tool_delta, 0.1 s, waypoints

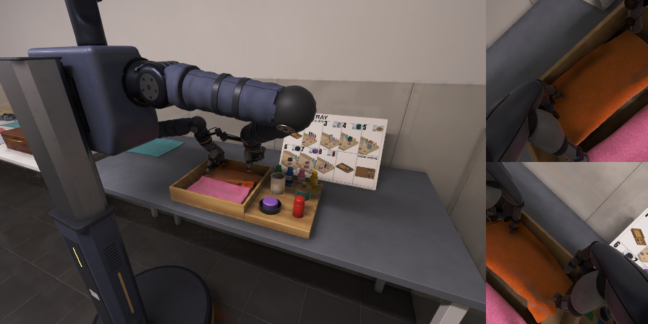R 23 436 864, -3 99 11, 21 -10 97, 22, tips 15 21 124, 15 73 125, 6 43 74, -10 40 66, -21 39 60. L -130 484 936, -5 95 -31, -58 -28 -77, 69, tips 15 11 123, 15 -104 124, 6 -44 74, -10 -41 66, -22 -39 60. Base. Camera 534, -1 43 90, 100 2 0

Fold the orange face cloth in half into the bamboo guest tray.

R500500500499500501499t500500500i500500500m500500499r500500500l500500500 L499498505500500500499t500500500i500501500m500500500l500500500 B501500500
